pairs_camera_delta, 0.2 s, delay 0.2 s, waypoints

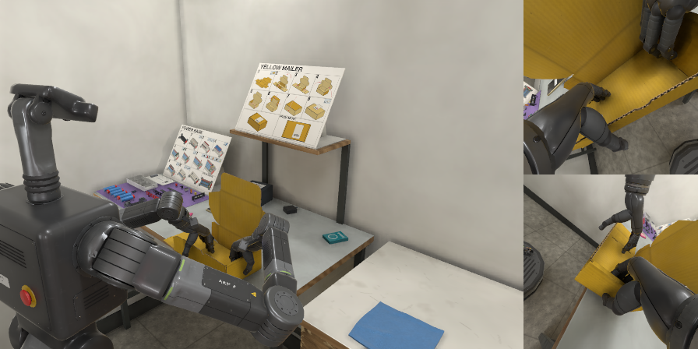R -62 301 1196, -5 92 39, -72 -30 62, 22, tips 16 31 122, 21 67 124, 4 69 123, -12 72 122, -27 74 109. L -217 273 1290, -8 96 28, -69 14 -71, 96, tips 16 8 123, 21 -104 125, 2 -105 126, -13 -107 122, -28 -104 103. Base. Camera 720, 0 -94 -34

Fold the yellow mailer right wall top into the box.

R: position x=+2 y=+6 z=+0 rotation rx=+0.3 ry=-0.7 rz=+0.8 grip=-17 thumb thumb_x=+3 thumb_y=+28 thumb_z=-11 index index_x=-1 index_y=-17 index_z=-5 middle middle_x=+0 middle_y=-7 middle_z=-1 ring ring_x=+0 ring_y=-7 ring_z=+0 little little_x=+0 little_y=-7 little_z=+0 | L: position x=-3 y=+15 z=-1 rotation rx=-2.9 ry=+0.1 rz=+2.2 grip=-13 thumb thumb_x=-1 thumb_y=-1 thumb_z=-1 index index_x=+0 index_y=-2 index_z=-1 middle middle_x=+6 middle_y=+7 middle_z=+2 ring ring_x=+0 ring_y=+1 ring_z=+0 little little_x=+0 little_y=-1 little_z=+0 | base forward=+0 left=+0 turn_left=+0.0
